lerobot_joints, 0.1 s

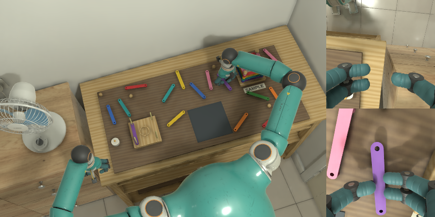R joints 105 82 -85 92 -82 77 -63, 546 -358 29, 0 0 -100, 10 -100 0, 10, tips 0 -15 129, 12 11 131, -12 11 131. L joints 108 112 -72 126 -72 88 122, 376 378 143, 0 1 -100, 13 99 1, 27, tips 0 23 129, 12 -22 130, -12 -22 130. Torso joints 385. Base. Camera -132 202 1585, 40 -13 -91, -44 -90 -7
{"right_j1.pos": 104.8, "right_j2.pos": 82.0, "right_j3.pos": -85.1, "right_j4.pos": 91.6, "right_j5.pos": -81.5, "right_j6.pos": 76.9, "right_j7.pos": -63.4, "right_grip.pos": 8, "right_thumb_x.pos": 0.0, "right_thumb_y.pos": -15.2, "right_thumb_z.pos": 129.4, "right_index_x.pos": 11.5, "right_index_y.pos": 11.4, "right_index_z.pos": 131.1, "right_middle_x.pos": -11.5, "right_middle_y.pos": 11.5, "right_middle_z.pos": 131.0, "left_j1.pos": 107.5, "left_j2.pos": 112.4, "left_j3.pos": -72.4, "left_j4.pos": 125.8, "left_j5.pos": -71.8, "left_j6.pos": 88.4, "left_j7.pos": 121.5, "left_grip.pos": 22, "left_thumb_x.pos": 0.0, "left_thumb_y.pos": 22.8, "left_thumb_z.pos": 129.4, "left_index_x.pos": 11.5, "left_index_y.pos": -21.6, "left_index_z.pos": 130.0, "left_middle_x.pos": -11.5, "left_middle_y.pos": -21.9, "left_middle_z.pos": 130.4, "t1.pos": 384.6, "forward.pos": 0.0, "left.pos": 0.0, "turn_left.pos": 0.0}

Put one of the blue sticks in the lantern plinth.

{"right_j1.pos": 107.7, "right_j2.pos": 80.9, "right_j3.pos": -83.7, "right_j4.pos": 94.8, "right_j5.pos": -81.2, "right_j6.pos": 80.0, "right_j7.pos": -57.4, "right_grip.pos": 0, "right_thumb_x.pos": 0.0, "right_thumb_y.pos": -11.8, "right_thumb_z.pos": 127.8, "right_index_x.pos": 11.5, "right_index_y.pos": 8.2, "right_index_z.pos": 129.8, "right_middle_x.pos": -11.5, "right_middle_y.pos": 9.0, "right_middle_z.pos": 130.0, "left_j1.pos": 105.8, "left_j2.pos": 102.4, "left_j3.pos": -72.0, "left_j4.pos": 118.5, "left_j5.pos": -75.2, "left_j6.pos": 87.7, "left_j7.pos": 124.8, "left_grip.pos": 22, "left_thumb_x.pos": 0.0, "left_thumb_y.pos": 23.0, "left_thumb_z.pos": 129.4, "left_index_x.pos": 11.5, "left_index_y.pos": -22.2, "left_index_z.pos": 130.0, "left_middle_x.pos": -11.5, "left_middle_y.pos": -21.8, "left_middle_z.pos": 130.5, "t1.pos": 384.6, "forward.pos": 0.0, "left.pos": -0.1, "turn_left.pos": 0.0}
